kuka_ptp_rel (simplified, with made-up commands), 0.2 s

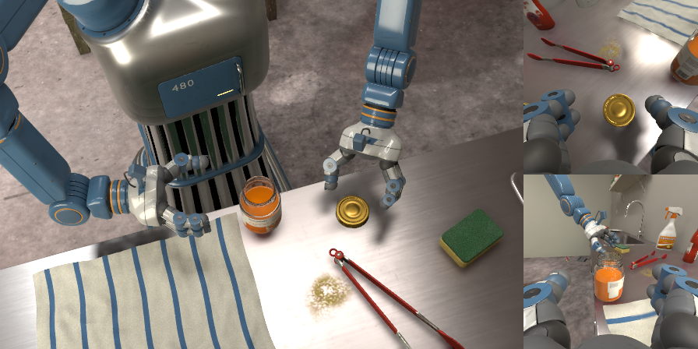R joints 27 58 -1 107 79 73 -82, 472 -102 114, 34 94 -2, 94 -34 0, 97, tips 0 -60 116, 15 59 118, -15 59 118. L joints 23 46 7 110 104 20 -85, 561 169 80, 57 -49 -66, -72 -68 -12, 83, tips 0 54 116, 15 -52 118, -15 -52 118. Torso joints 295. Camera 1032 -158 1126, -47 15 -87, 38 92 -5

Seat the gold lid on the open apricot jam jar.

R: PTP_REL {A1 -0.03, A2 0.28, A3 0.04, A4 -0.19, A5 0.07, A6 -0.08, A7 -0.07}
R: GRIP(97.6)
L: PTP_REL {A1 -1.46, A2 2.95, A3 -1.59, A4 -1.41, A5 4.95, A6 1.30, A7 -5.01}
L: GRIP(82.6)
